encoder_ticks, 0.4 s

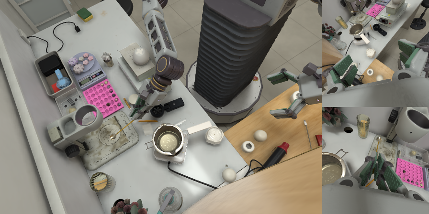R joints 71 6 -76 70 -157 76 71, 772 51 939, 74 -9 -67, -11 -99 1, 6. L joints -16 50 41 130 -84 88 -29, 436 369 1051, 45 -58 -68, -77 -63 4, 112. Torso joints 313. Camera 872 390 1659, -24 -37 -90, -73 68 -9
2856,2121,1181,2848,261,2915,2853,6,1864,2612,2517,3526,1095,3051,1722,112,313

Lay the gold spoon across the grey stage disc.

2901,2089,991,2718,251,2841,3068,0,1864,2611,2517,3526,1094,3050,1721,112,314
